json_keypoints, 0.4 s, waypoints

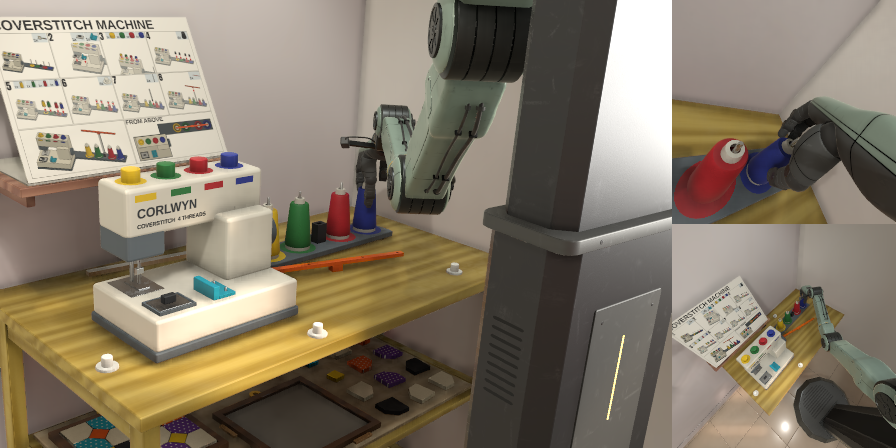R 760 -421 110, 15 -9 -98, 83 -53 18, 56, tips 20 19 149, 31 94 150, 8 94 150, -13 49 79. Base. Camera -598 759 615, 74 -60 -31, -61 -79 6
{"arm": {"points": [742.1, -409.5, 228.5, 728.8, -400.2, 103.7, 791.8, -440.8, 117.2], "thumb": [19.6, 18.6, 148.5], "index": [31.0, 93.9, 149.8], "middle": [8.0, 93.8, 149.8], "ring": [-13.5, 48.6, 79.1]}, "base": [0.0, 0.0, 0.000]}

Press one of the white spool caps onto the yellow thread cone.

{"arm": {"points": [742.2, -408.7, 241.4, 729.0, -399.4, 116.6, 791.9, -439.9, 130.1], "thumb": [19.5, 18.8, 148.6], "index": [31.0, 94.0, 149.8], "middle": [7.9, 93.1, 149.7], "ring": [-13.4, 48.8, 78.8]}, "base": [-0.2, 0.0, 0.000]}
